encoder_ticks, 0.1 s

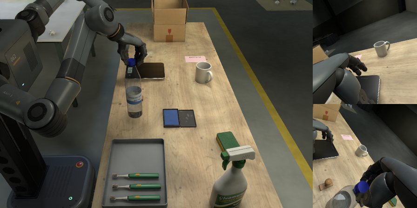R joints 69 47 -39 117 66 -90 44, 552 -20 1102, -1 1 -100, 87 50 -1, 23, tips 18 26 124, 25 68 125, 6 65 124, -14 60 121. L joints 93 93 -89 124 -126 62 -80, 554 232 982, 28 -15 -95, -85 -49 -18, 78, tips 16 1 124, 28 -93 125, 6 -94 125, -17 -93 121. Torso joints 596. Camera 637 -859 1581, 1 77 -64, 100 -2 0
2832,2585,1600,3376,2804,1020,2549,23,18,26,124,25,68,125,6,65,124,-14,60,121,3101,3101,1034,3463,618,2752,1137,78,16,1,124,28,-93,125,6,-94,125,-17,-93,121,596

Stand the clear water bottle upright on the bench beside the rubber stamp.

2830,2585,1599,3376,2803,1021,2549,9,20,38,121,25,59,123,6,62,123,-14,61,121,3101,3101,1034,3464,618,2752,1137,78,16,0,124,27,-93,125,6,-94,125,-17,-94,121,596
